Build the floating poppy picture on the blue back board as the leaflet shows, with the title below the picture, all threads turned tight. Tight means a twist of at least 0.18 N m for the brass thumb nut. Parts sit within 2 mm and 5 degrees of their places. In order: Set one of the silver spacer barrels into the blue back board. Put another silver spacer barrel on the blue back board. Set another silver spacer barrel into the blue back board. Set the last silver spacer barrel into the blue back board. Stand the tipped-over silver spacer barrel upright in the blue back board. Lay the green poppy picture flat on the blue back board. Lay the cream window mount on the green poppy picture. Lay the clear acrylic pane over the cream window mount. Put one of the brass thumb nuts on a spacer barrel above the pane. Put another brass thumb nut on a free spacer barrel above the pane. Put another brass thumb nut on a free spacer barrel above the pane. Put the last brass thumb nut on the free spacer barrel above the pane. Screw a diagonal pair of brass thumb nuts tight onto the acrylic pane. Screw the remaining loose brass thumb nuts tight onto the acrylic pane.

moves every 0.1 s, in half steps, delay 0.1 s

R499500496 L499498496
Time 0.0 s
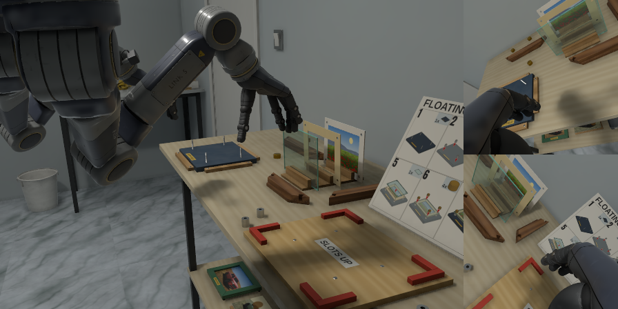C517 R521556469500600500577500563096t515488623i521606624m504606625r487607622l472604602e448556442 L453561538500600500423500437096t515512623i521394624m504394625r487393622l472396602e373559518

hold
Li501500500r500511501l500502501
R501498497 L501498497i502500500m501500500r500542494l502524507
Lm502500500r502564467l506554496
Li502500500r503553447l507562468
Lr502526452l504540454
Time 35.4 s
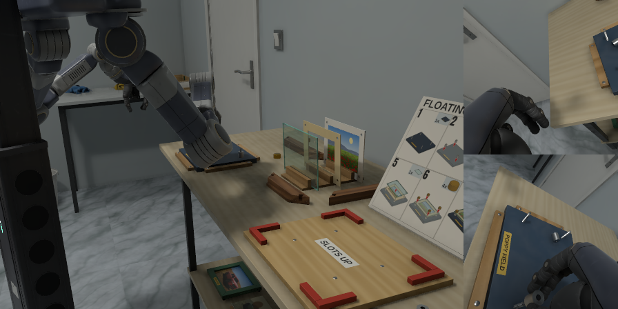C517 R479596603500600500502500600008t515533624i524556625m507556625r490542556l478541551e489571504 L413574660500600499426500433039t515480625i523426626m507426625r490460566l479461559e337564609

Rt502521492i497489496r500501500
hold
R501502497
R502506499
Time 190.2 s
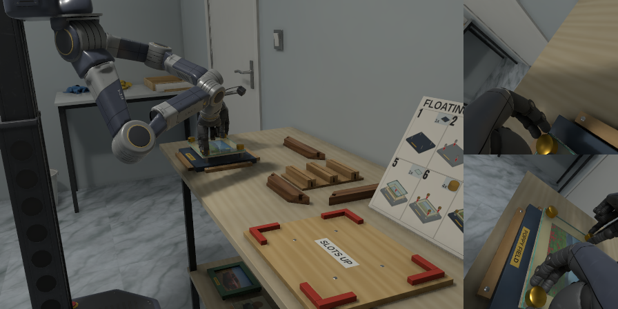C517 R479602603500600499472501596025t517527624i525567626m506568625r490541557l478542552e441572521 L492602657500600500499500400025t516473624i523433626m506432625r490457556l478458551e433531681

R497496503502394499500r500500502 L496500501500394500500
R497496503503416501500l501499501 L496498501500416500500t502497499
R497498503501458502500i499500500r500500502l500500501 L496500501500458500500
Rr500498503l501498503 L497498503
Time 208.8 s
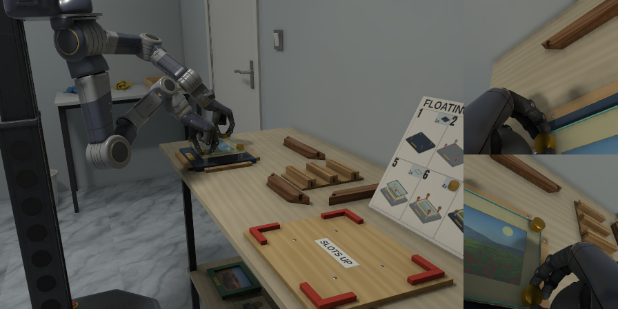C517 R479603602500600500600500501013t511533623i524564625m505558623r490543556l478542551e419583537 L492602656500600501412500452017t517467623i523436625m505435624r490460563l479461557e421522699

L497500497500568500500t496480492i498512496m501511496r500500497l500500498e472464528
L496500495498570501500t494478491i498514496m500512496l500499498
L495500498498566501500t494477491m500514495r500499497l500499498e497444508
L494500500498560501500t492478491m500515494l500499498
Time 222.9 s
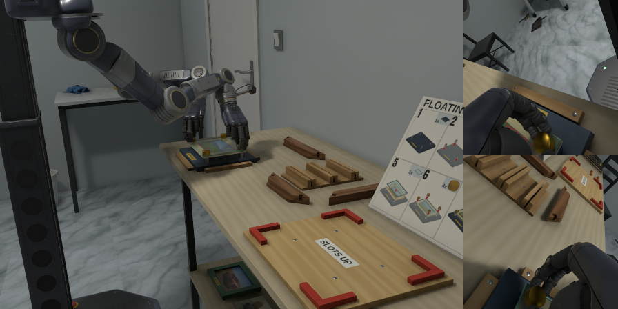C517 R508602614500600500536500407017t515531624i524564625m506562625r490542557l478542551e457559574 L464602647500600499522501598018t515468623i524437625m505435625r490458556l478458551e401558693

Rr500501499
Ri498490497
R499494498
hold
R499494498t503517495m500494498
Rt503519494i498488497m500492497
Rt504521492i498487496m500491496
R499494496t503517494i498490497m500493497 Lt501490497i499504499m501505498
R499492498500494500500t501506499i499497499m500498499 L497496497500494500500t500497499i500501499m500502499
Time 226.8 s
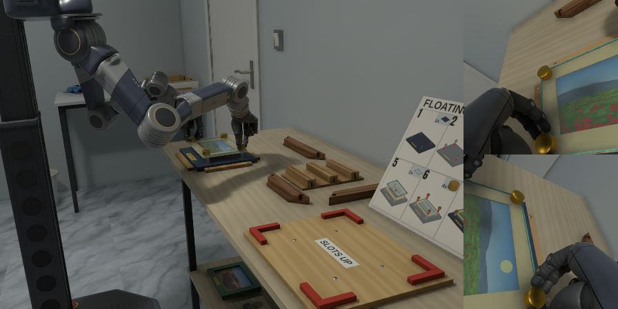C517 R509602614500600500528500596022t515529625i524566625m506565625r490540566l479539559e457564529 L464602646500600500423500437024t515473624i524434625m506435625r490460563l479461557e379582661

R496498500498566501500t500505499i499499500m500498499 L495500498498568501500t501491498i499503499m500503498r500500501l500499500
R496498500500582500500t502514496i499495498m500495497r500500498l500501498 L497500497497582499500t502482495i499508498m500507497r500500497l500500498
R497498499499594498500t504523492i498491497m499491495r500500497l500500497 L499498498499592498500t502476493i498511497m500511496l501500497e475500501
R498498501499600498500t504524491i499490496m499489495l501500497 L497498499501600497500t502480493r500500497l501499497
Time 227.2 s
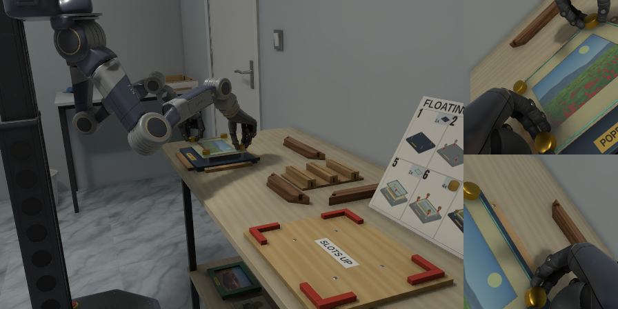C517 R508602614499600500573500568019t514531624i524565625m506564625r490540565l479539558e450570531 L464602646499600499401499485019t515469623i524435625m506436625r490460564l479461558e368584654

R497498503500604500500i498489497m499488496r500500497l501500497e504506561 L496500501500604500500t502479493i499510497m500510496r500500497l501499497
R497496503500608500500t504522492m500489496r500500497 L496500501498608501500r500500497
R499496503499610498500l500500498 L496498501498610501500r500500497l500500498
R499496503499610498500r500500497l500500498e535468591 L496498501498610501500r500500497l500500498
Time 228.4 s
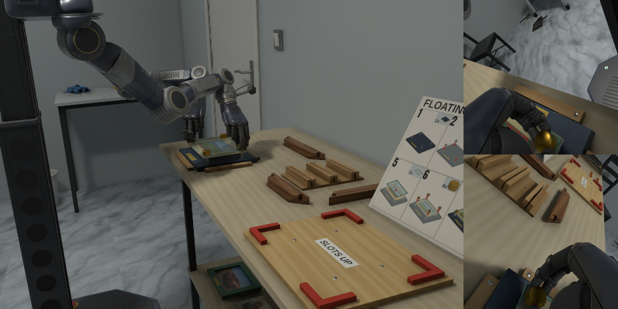C517 R508603615500600499537499407017t514531624i523564625m506562625r490541557l478541552e456559574 L464602647500600499522501598017t515467623i523435625m505436625r490459557l478459552e400558693

hold
R498494501501496502500t502512497i499495499m500495498 L495496498503496501500t501491498i499506499m500506498
R497494499500490500500t499500500i500499500m500499500r500499501l500499501 L494496496503490501500t500499500i500500501m500501500r500501500
R499494498500464500500t499498500i500501500m500501500 L492496497501464502500t500501500i500498500m500498500e469514503
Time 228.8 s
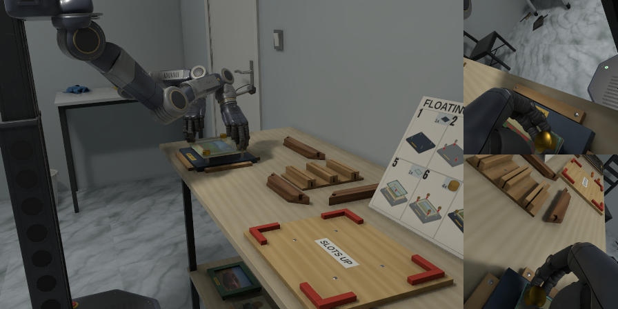C517 R508602615499600500539500408018t515531624i523565625m506563625r490542556l478542551e456559574 L464602647500600500520500598018t515468623i523435625m505436625r490458556l478458551e400558693

R499494498500426500500t499497500i500502500m500503500e498532434 L492496497501426502500t500501500
R499496498502400499500i500503499 L494498496500400500500t501500499
R497500497500392500500 L496500495502392499500
R497500497500390500500i500501500 L499500496502392499500i500501500
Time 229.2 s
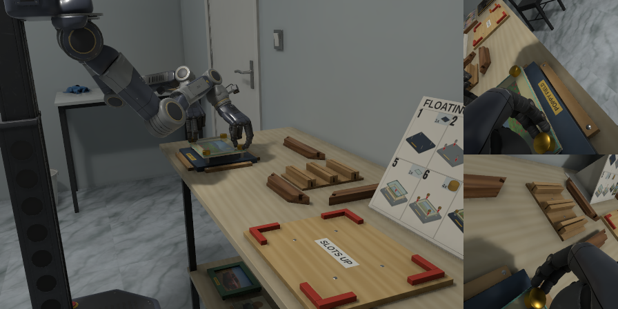C517 R508602615500600500583500445024t514527624i523567625m506566626r490541557l478541552e455566561 L463602646500600500462500593022t515470623i523433625m505433626r490459557l478458551e387565692

R499500496500390500500t500499499i500499500m500501499e474528409 L500498496500392500500
R499500496500392500500t500499500 L501498497500392500500
R499500498500396500500i500499500m500501500r500500501l501500501 L501498497500394500500m500502499
R499500498500400500500t501499500r500498503l501498503e497494441 L499498498500398500500
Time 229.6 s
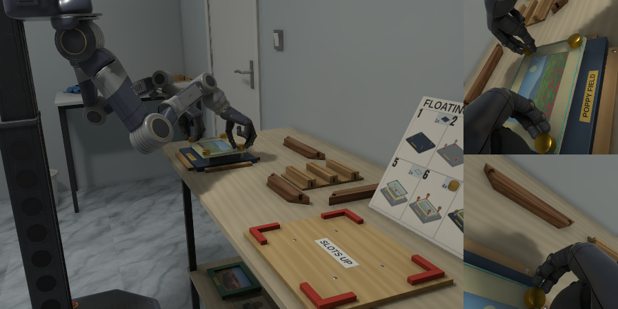C517 R508602614500600499597500524025t514527624i523567625m506567625r490541557l478541552e449572542 L463602646500600499406500535022t515471623i523434625m505433625r490459557l478458551e370578674

R499500498501406502500t501500500 L499500498503406501500t501498500m500501500
R501500497501410502500r500500505l501498503 L497502497503412503500m500499500
R502500499501412502500l500500502 L497504497501414504500
R502500499501414502500r500501503 L497506499501414502500t501497500
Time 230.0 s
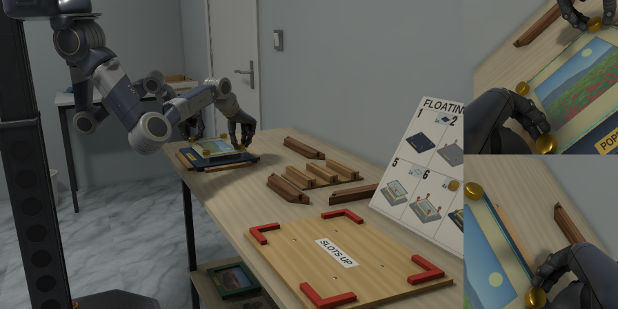C517 R508602614500600499558501581026t515526624i523567625m506567625r490540561l479539555e450569531 L463601646500600499406500466022t515471623i523434625m505433625r490459557l478458551e369583655

R500498500501430502500l500500501 L500502500502430499500t501499500m500501500
R500496500502464499500r500500501l501500502 L500498500502464499500
hold
Rr500500501 L496498501500498500500t501498499
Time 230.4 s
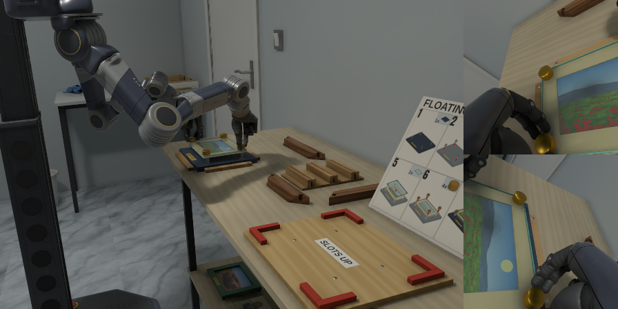C517 R509602614501600500521500598025t515526624i523567625m506567625r490540564l479539557e457563529 L464602646500600500427500432022t515471624i523434625m505433625r490459557l478458551e380582661

Rr500500501l500500501 Lt500497499
hold
Rt500504500i500496500m500495500r500500502l500500501 L500500500500502500500t499503501i500499500m501504500r500501509l501502508
R498502501500506500500l500500501 L498502501500506500500
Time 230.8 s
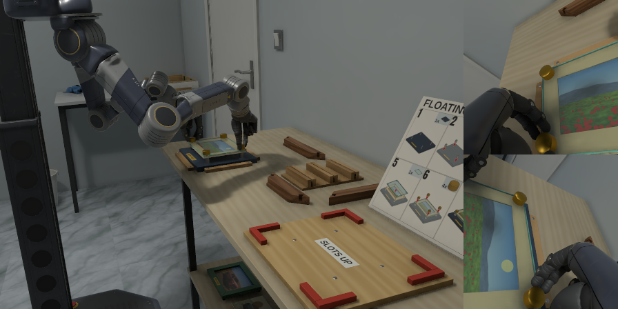C517 R509602614501600500522500598025t515527624i523567625m506567625r490540565l479539559e457564529 L464602646500600500427500431022t516470623i523434625m505434625r490459557l478459551e380582662

R497502499500518500500t500504500i500499500m500495500 L497502499500518500500m501500500e483502500
R497500499500536500500i500499499m500499499 L495502498500536500500t500493499i500504500m500502499l500500502
R497500499498554501500t502512497i499494499m500495498r500500498l500501498e478518500 L495502498500556500500t501487497i500507499m500505498r500500497l500500497
R496500500498572501500t503520493i499489497m500491496r500500497l501500497 L495500498500574500500t501489497i500505499m500505498r500500497l500500497
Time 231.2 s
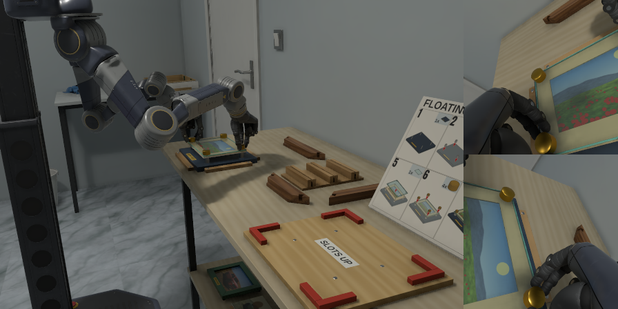C517 R509602614500600500541500591021t514529624i524565625m506563625r490540566l478539559e454566529 L463602646500600500415500447021t515471624i523434625m506435625r490460565l479461559e375582660

R496498500500584500500t504523492i498488497m499490496l501501497 L497498499500584500500t501489497i499505498m500506498r500500497e466504472
R496498501500594500500t504523492i498487496m499488495r500500497l501501497 L499498498500592500500t501488496i499507498m500507497r500500497l501499498
R497498503500600500500r500500497 L498498501499600498500i499506498l501499498
R497498503499604498500l500500498 L496500500497606499500t501486496i499507498m500508497r500500497l501499498
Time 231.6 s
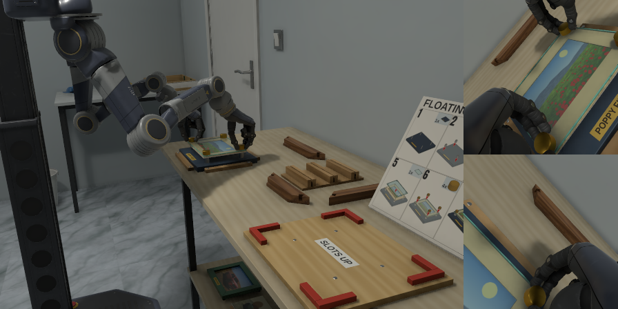C517 R508603614499600500588501548017t513531624i523564625m506562625r490540563l479540556e448571534 L463602646499600501400499510018t516469624i523436625m506436625r490460561l479460556e368583657

R496498501499608498500t505523492m500490496r500500497l500500498e524488572 L496498500498608501500t500484495i499507498m500508497r500499497l500500498
R496498501499610498500 L497498499498610501500t500483495i499509498m500510497l500500498
R499498503499610498500r500501497l500501498 L497498499498610501500t500481493i499510497m500511496r500499498l500500498
R499496503500610500500 L497496499498610501500t500480493r500499498l500499498
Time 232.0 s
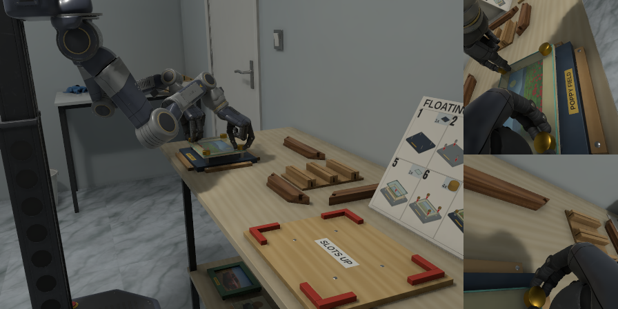C517 R508603614500600500595500469017t513531624i523563625m506562625r490540559l479540553e451570549 L463603646500600500439499579017t516468623i524436625m506436625r490459558l479460553e376573683

R499496503500608500500 L497496499498608501500i498510497m500512495
R499496503498594501500t506523492r499501498l500501498e521450588 L497496499498594501500r499499499
R499496503498574501500 L497496499500574500500
R498496501500544500500 L497496497500544500500
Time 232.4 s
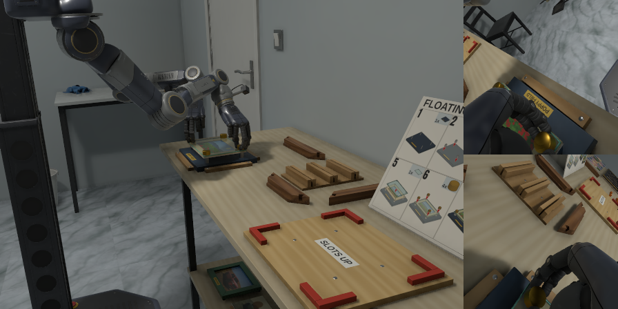C517 R508603614500600500549500413017t513531624i523563625m506562625r490541557l478541551e456562569 L464602646500600500509500600017t516468623i523436625m506436625r490458557l478459551e395560693

Lt500482494m500511496r500499499
Rt507522492m500491496r500502499 Lt500487496i499507498m500508497
R498496501500500500500 L497496499500500500500t500485495m500509496
Lt500482494i499509497m500511496
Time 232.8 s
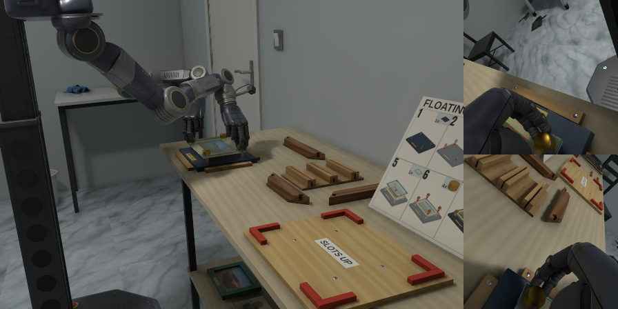C517 R508603614500600500537500407017t514531624i523564625m506562625r490543556l478542551e457559574 L464602646500600500522500598018t515469624i523436625m506436625r490458556l478459551e401557693

Rt505519494i499490497m500492497 Lt500483494i499508497m500510496
R500496500501494502500t501508498i499495499m500497499 L497496497500494500500t500493498i499503499m500504499
R500494500501486502500t499499500i499500500m500501500r500499500 L497494497500486500500t500501500i500499500m500499500
R500494500502452499500t499498500i500502500m500502500 L495496498500454500500t500502500i500498500m500498500e458520503
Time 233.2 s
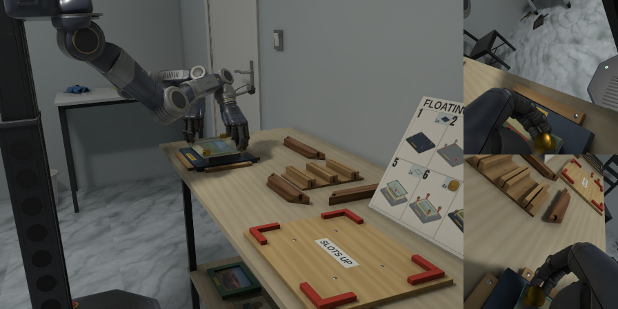C517 R508603614500600500539500408018t515530624i523564626m506562625r490543556l478542551e457559574 L464602646500600500519500598019t515469624i524436625m506435625r490458556l478459551e400558693

R502496499502414499500t499497500i500502500m500503500 L495498498500416500500t500502500i500498500m500498500
R497496499500394500500i500502500e488540408 L495498498500396500500
R497498497498390501500 L497498497500392500500
R497500497500390500500 L500500496502390499500m500501499
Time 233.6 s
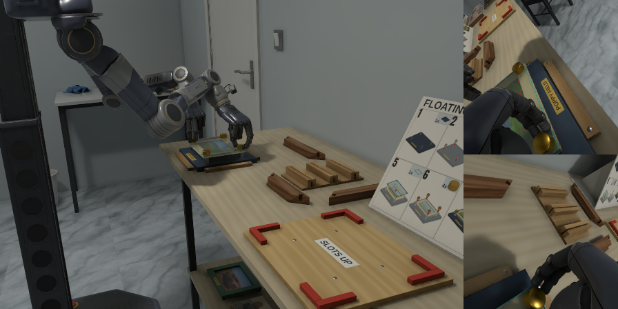C517 R508602614500600500587500450024t514527624i523567626m506566625r490542556l478542551e455566560 L463602646500600500457500590024t515472624i524434625m506432626r490458556l478459551e385566691

R499500498501392502500 L500500496502390499500
R499500498500394500500e476516421 L501498497500394500500
R499500498500394500500 L501498497500396500500
R499498498500402500500 L499498498500402500500
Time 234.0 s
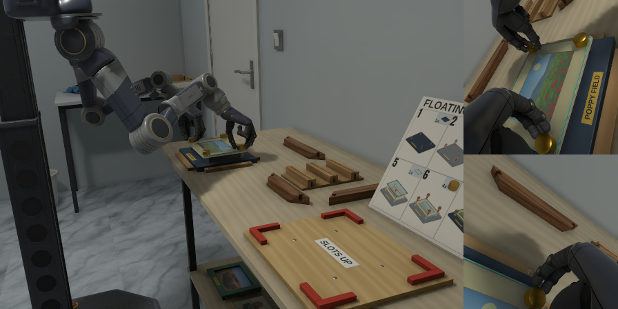C517 R508602614500600499596501529025t514527624i523567626m506566625r490542556l478542551e448572541 L463602646500600499405501530024t515472624i524433625m506433625r490458556l478459551e370579672

R499498498502410499500e514482454 L497500499503410501500t501499500
R500500500502414499500 L496504500501416504500
R502500499500414500500m500500499 L496506500501416504500
R500500500501414502500 L498504501503414501500t500500499r500500501
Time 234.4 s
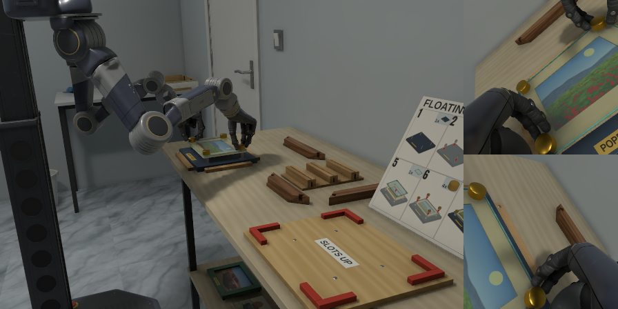C517 R508602614500600500555500583025t514527624i523567626m506566625r490542556l478542551e451569530 L463602645500600499407499463024t515472624i524433625m506433625r490458556l478459551e369583655

R500498500501436502500 L500498500502434499500t500501500
R498496501502472499500r500499502l500499501 Lt500501500
Rt501499500m500501501r500497503l501497503 L497498499500494500500
R496498500500500500500i501500500r500499506l500499504
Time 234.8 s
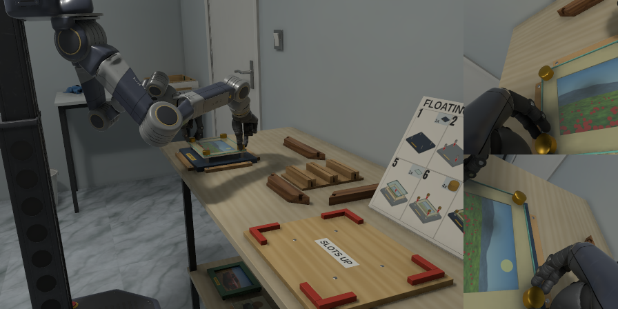C517 R509602614500600500522500598025t514527624i523567626m506566624r490542557l478541551e458563529 L464602645500600500427500432024t515473624i524433625m506433625r490458557l478459551e380582662

Rm500501501r500499504l500499503 Lr500501501l500501501
Rt501500500i501497499r500500507l500500506 Lt500501500m500499500r500501504l500501504
R498500501500502500500t500505500i500493499m500495500 L498502501500502500500t500497500i500504500r500502509l501502508
R497500499500506500500i500494500 L498502501500506500500
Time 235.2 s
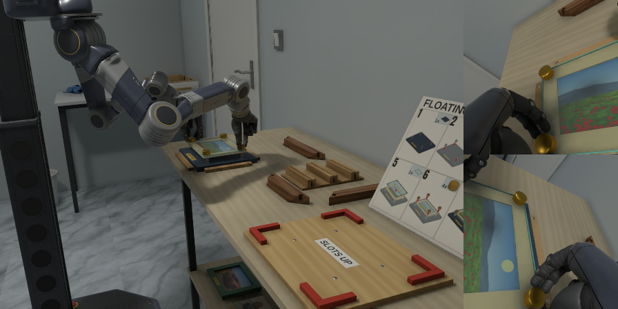C517 R509602614500600500522500598025t515526624i524566625m506567625r490540563l478539557e457563529 L464602645500600500427500432025t515473624i524433625m506432625r490459559l478460554e380582662

R497500499500520500500i499500500m500495500l501500502 L497502499500522500500i500504500e480502497
R497500499500540500500t501504499i499497499m500499499 L496500500500540500500i500501500m500501500
R496500500500560500500t502513496i498493497m500495497r500500497l501500498 L494500500500558500500t500493498i499503499m500504499r500500498l500500498
R496500500500576500500t503516495i499490497m500493497 L496500500500576500500t500490497i499505498m500505498r500500497e448510454
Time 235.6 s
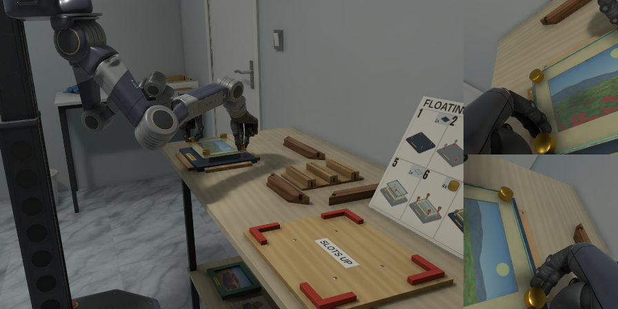C517 R509602614500600500543500590020t514529624i524565626m506564625r490540566l479539560e455565529 L463602646500600500414500449022t516471624i524435626m506432625r490460566l479461559e375582660

R496498500499586498500t503516495m500493497 L498498501499586498500t500489497i499507498m500506498l501500497
R496498501497594499500t503517495i498489497m500492497r500500497l501500497 L498498501499594498500t500488496i499509497m500506498r500500497l501499497e489492545
R496498501500600500500t503520493i498487496m499490496 L498498501499602498500t501484495i499510497m500507498r500500497
R496498501500606500500r500500497e512498564 L496500501500608500500t501487496i499507498m500505498l500500498
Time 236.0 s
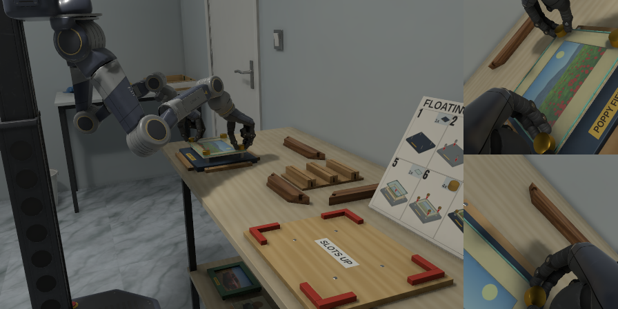C517 R508603614499600500590501544018t514531624i524564625m506563625r490540562l479539556e448572534 L463603646500600500401500514018t515469623i524437625m506435624r490460562l479460556e367583658

R496498501500610500500r500500497l500500498 L496498501500608500500t501485496i499507498m500506498r500500497l500500498
R498498501497610499500t504520493l500500498 L498498501498608501500t501483494i498509497m500507497l500500498
R498498501497608499500 L498498501498610501500t502481494i498510497m500508497r500499497l500499498
R498496501500610500500r500501498l500501498e532458599 L500498500498610501500l500499498
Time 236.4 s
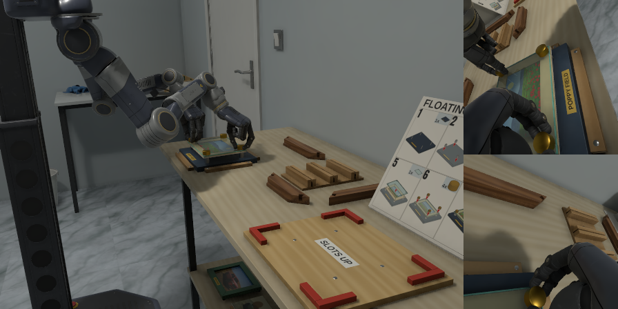C517 R508603614500600500594500465017t514531624i524563625m505562625r490540559l479540553e451570550 L463603646500600500442499582017t516468623i524437625m506435624r490460559l479460553e377572685

R498496501500608500500 L499496498500606500500m500509497
R498496501498590501500 L499496498500590500500i499511496r500499499l500499499
R496496501498568501500t506522492r499501499l500501499 L499496498498568501500t501485495i499509497m500507497l500499499
R496496501500538500500 L499496496497538499500t500489497i499508498m500505498r499499499
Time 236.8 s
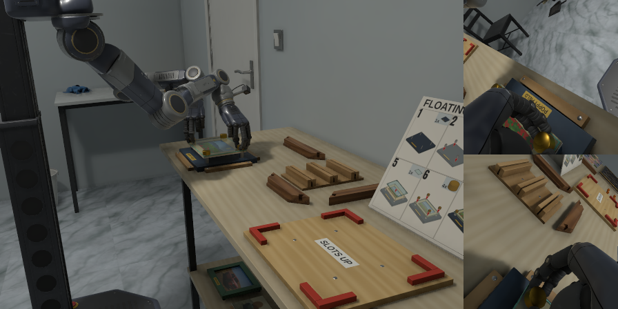C517 R508603614500600500547500412017t513531624i524562625m505562625r490541557l479541552e456562569 L463603647499600500511500599017t516468623i524437625m506434625r490459557l478459552e396559694

L497496497499514498500t500489496i499507498r499499499
R497496499501502502500t506521493r500501499 L497496497
Lr500499499
Rt504514496i498491497m501495498r500501499 Lt501484495i498509497m500508497
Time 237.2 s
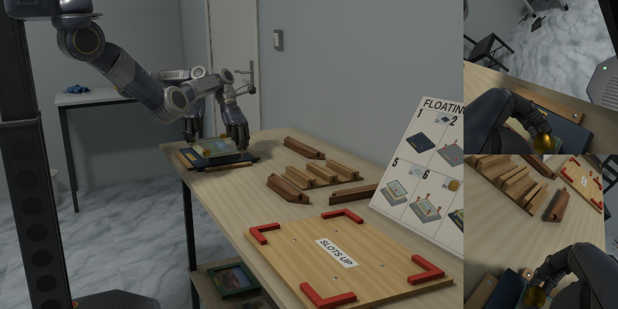C517 R508603614500600500536500407017t515531624i525563625m505562625r490542557l478541551e457559574 L463602646500600499522500597018t515469623i524437625m506435625r490458556l478458551e401557694

R498496501500498500500t503510497i498493498m500496499 L497496497500498500500t501487496i499507498m500506498
R497494499500492500500t501504499i499498499m500499499 L497496497500492500500t500496499i500502499m500502499
R497494499502480499500t500499500i500501500m499500500r500499500 L499494496500480500500t500501500i500499500m500499500
R499496498502446499500t500498500i500501500m500502500 L497496497500446500500t500502500i500498500m500498500
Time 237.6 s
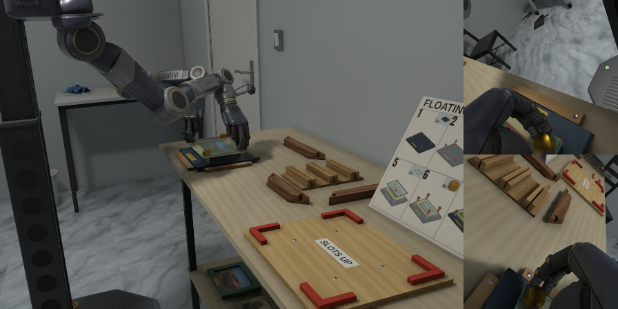C517 R508602614499600500541500409019t515530624i524565626m506563625r490542556l478541551e457559574 L463602646500600500518500598019t515470624i524437625m506434625r490457556l478458551e400558694

R501496497500410500500t500497500i500502500m500502500e493538421 L497498497500410500500e417544491
R499498496500394500500t500498500 L497500497502394499500
R496500495500392500500m500501499 L497500497503392501500
R497500497500392500500e475530407 L499498496500392500500
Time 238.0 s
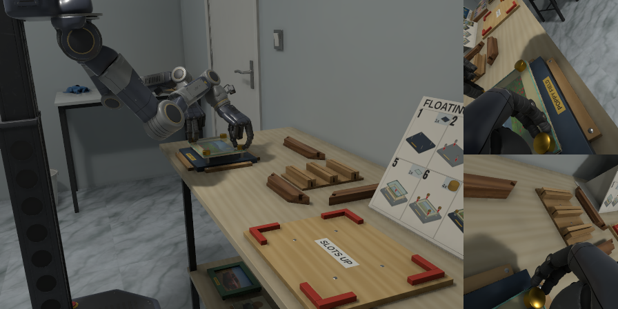C517 R508602614500600500589500454024t515527624i524567626m505565625r490541556l478541551e454567559 L463602646500600500453500588023t515471624i524435625m506432625r490457556l478458551e384566691

R499500498500392500500r500500501l500499501 L501498497500392500500
R499500498500392500500r500499502 L501498497500392500500
R499500498500396500500m501501501r500499505l500499503e487502432 L499498498500396500500
R499498498502404499500 L499498498502404499500m500502500
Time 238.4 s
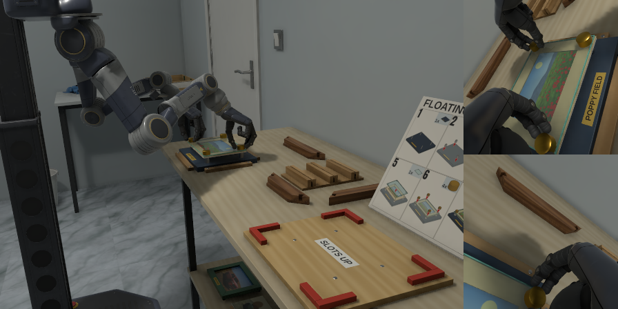C517 R508602614500600499594500533025t515527624i524567626m505566624r490540558l478540552e448572540 L463602646500600499403501526023t515472624i524435625m506432625r490457556l478458551e369579672

R501498497503412501500 L499502498503412501500
R502500499501414502500r500500502l500500502 L497504499501416504500
R502500499500414500500r500500502 L496506500501414504500t501498500
R500500500500416500500 L498504501503416501500t500499500
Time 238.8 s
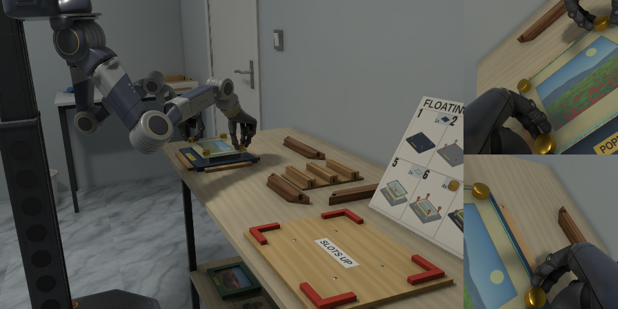C517 R508602614500600500553500585025t515527624i524567626m506567625r490540562l478540555e451568530 L463602645500600499408499460022t515472624i524435625m506433625r490457556l478458551e369583655

R500498500501444502500r500500502l501500502 L500498500502442499500
R500496500501478502500r500500502
Rr500500502 L496498501500496500500
Rr500500502l500500502
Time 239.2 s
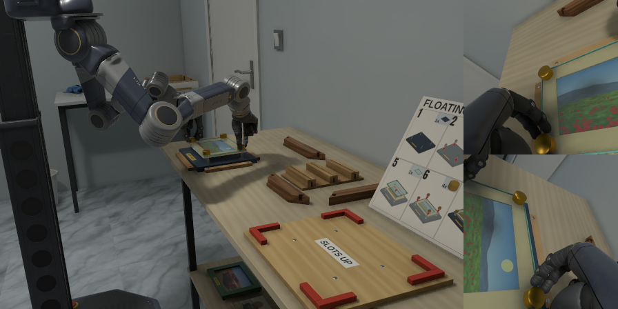C517 R509602614500600500521500598025t515527624i524567626m506567625r490540564l479540557e457563529 L464602645500600500427500432022t515472624i524435625m506434625r490457556l478458551e380582662

Rt500501501i499497500m500497500l500499502 Lt500502500i500501500m500502500r500502508l501502506
R498502501500504500500t500504501i499494500m500495500l500499502 L498502501500504500500t501500500i499500500m500501500r500502510l501503509
R498502501500508500500t500504500m500495500 L497502499500508500500t501490498i499505499m500504499r500502507l501502506
R497500499500524500500i500498499m500499499e491506493 L497502499500524500500t502481495i498508498m500508497r500499500l500500501e477504496
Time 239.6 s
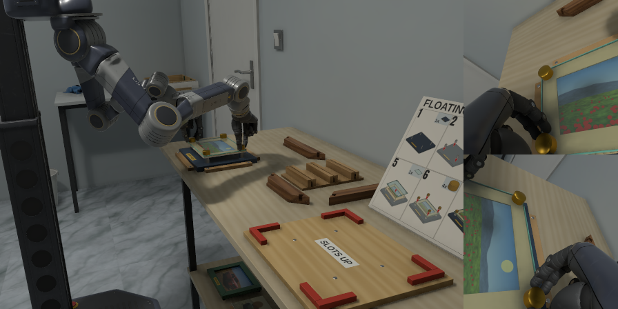C517 R509602614500600500523500597021t515528625i524564626m506564626r490540566l479539559e457563529 L464602646500600500426500433023t515472624i524435625m506434625r490460564l479461557e379582661

R497500497499542498500t501512497i499495498m500496498r500501498l500500499 L497500499500544500500t502478493i499511497m500510496r500500497l501500497
R497500497500562500500t503520494i499491497m499492496r500500497l501500497 L496500500500562500500l501500497
R497500499500578500500t504523492i498488496m499488495 L496500500500578500500t501479493i499511497m500510496r500500497l501499498e450508453
R496498501500588500500i498487496r500500497 L497498499499588498500m500511496l500500498
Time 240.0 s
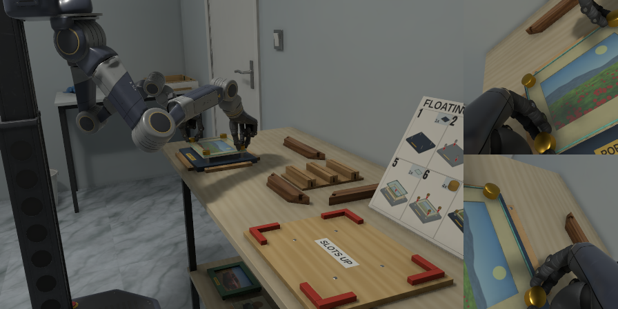C517 R508603614499600500557500582018t514531624i524564625m506564625r490540564l479539558e453567529 L463603646499600500406499465017t516468623i524436625m506435625r490460562l479461555e371583656

R496498501500596500500t504522492i498486496m500488496r500500497l501501498 L498498501499596498500i498511496r500500497l500500498
R498498501497602499500l501500498 L498500501500604500500e512472622
R499498503497608499500m500488495r500500497l500500498 L496502501500608500500r500499497l500499498
R498498501500610500500t504521492m500489495l500500498e528484579 L496500501498608501500
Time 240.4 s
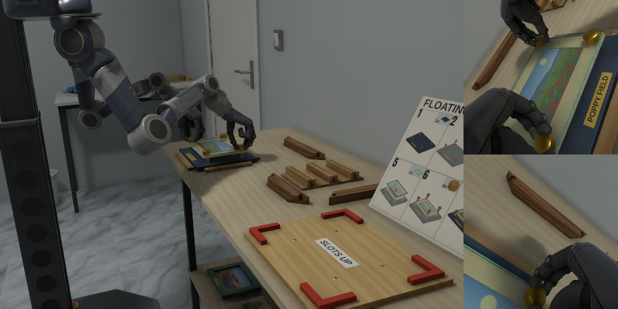C517 R508603614499600500598501522017t514531624i525563626m506563625r490540561l479539555e448572538 L463603646500600501407499538017t516469624i524437625m506436625r490460559l479461553e369581666

R498498501500610500500t504520493i497489496m500490496r500501497l500500498 L498500501498608501500
R498498501497610499500t504519493m500491496l500501498 L498500501498610501500
R498498501497610499500i498490497l500501498 L498498501498610501500i498510497r499499499l500499499
R498498501500604500500t505520493r499501498 L499498498498604501500
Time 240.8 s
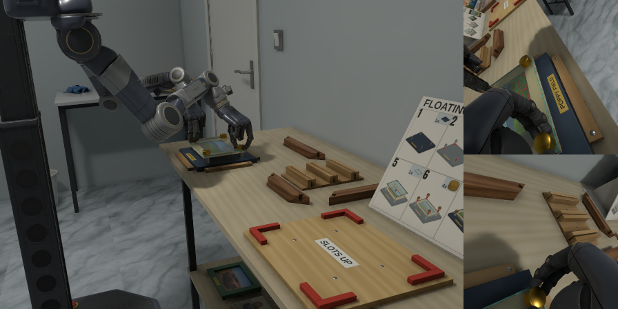C517 R508603614500600500582500443017t514530624i524563625m507562625r490541558l479540553e454568556 L463603646500600500465500594017t516468624i524437625m506435625r490458557l479460552e382568690

R498498501500586500500t506522493i498489497l500501499e519454576 L499498498500586500500
R496496500500562500500 L497498499500562500500
R496496500501532502500m499490496r500502499l500501499 L497498497500532500500
hold
